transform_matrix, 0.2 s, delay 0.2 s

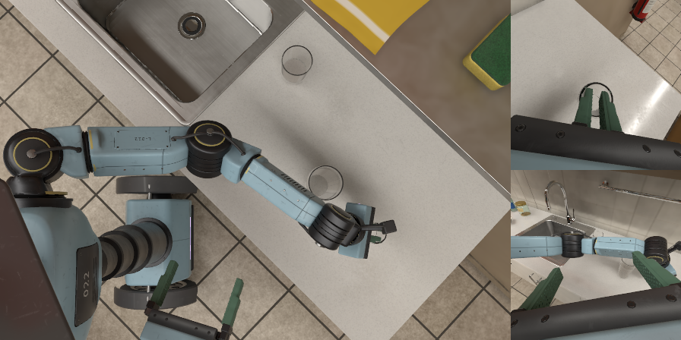R 343 25 414, 31 85 -42, 94 -22 25, 110. L 708 77 153, 63 -12 -76, -19 -98 0, 12. Camera 429 147 1112, 0 8 -100, 100 -1 0
right matrix: -0.122 0.944 0.308 0.343 0.473 -0.218 0.854 0.025 0.873 0.250 -0.420 0.414; gripper: 0.110
left matrix: 0.749 -0.191 0.635 0.708 -0.146 -0.982 -0.123 0.077 0.647 0.000 -0.763 0.153; gripper: 0.012

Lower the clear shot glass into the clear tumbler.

right matrix: -0.122 0.943 0.309 0.343 0.473 -0.218 0.853 0.026 0.872 0.250 -0.420 0.414
left matrix: 0.768 -0.033 0.639 0.706 -0.025 -0.999 -0.021 0.180 0.640 0.000 -0.769 0.171; gripper: 0.016
